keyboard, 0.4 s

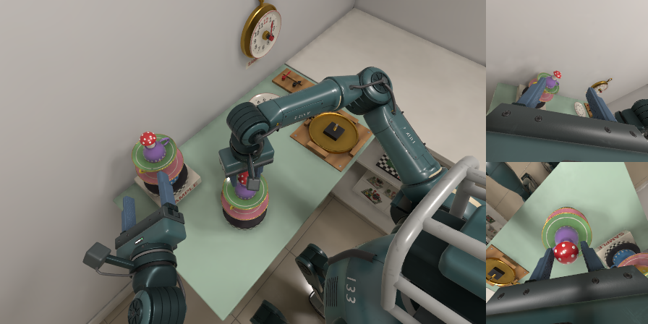R 14 598 311, 0 100 0, -93 0 -36, 51. L -174 465 211, -30 16 94, 80 -50 34, 78. Base. Camera 1608, 1 86 51, 100 -1 0

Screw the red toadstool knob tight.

R> d1 q46 x15
